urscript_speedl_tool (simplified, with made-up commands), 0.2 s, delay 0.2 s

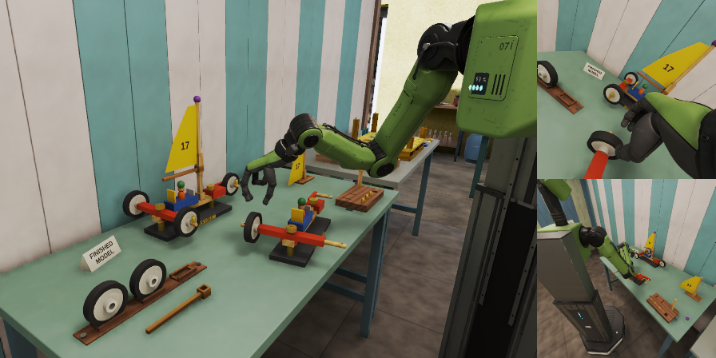R -19 337 882, -7 100 -3, -91 -5 41, 33, tips 15 23 124, 23 70 126, 7 71 126, -10 40 66. Base. Camera 493, 1 31 95, 100 -3 0

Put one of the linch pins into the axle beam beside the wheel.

speedl(in_tool([-0.055, -0.027, -0.024, -0.01, -0.10, 0.08]), a=5)
rq_move(169)
set_thumb([0.000, 0.000, 0.000])
set_index([0.000, 0.000, 0.000])
set_middle([0.000, 0.000, 0.000])
set_ring([0.000, 0.000, 0.000])
set_base([0.000, 0.000, 0.00])
